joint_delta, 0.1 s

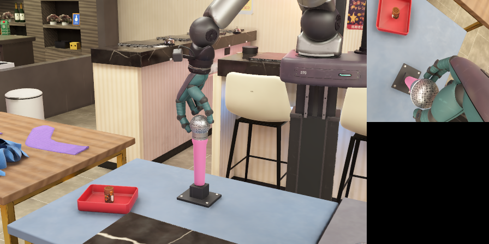R joints 16 45 -24 98 13 39 65, 459 -263 218, 14 45 -88, -27 -84 -47, 58, tips 15 10 125, 23 83 125, 6 83 126, -10 41 65, -21 39 59. Torso joints 827. Base. Camera 1532 87 548, -90 -33 -28, -34 94 0

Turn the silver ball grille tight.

R595486617488422452181501t500500500i500500500m500500500r500499500l500500500 B500500500
